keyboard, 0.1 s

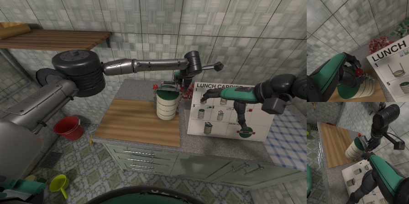R 249 323 262, 0 100 0, -57 0 82, 96, tips 15 -33 109, 21 126 110, 3 127 111, -13 127 108, -30 122 87. L 159 363 466, 6 100 4, 0 4 -100, 29, tips 15 -25 124, 24 -69 125, 7 -69 125, -10 -40 66, -22 -39 60. Base. Head 8 45. Camera 1505, 0 71 71, 100 0 0

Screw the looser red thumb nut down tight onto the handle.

L> d1 w1 q7 x1
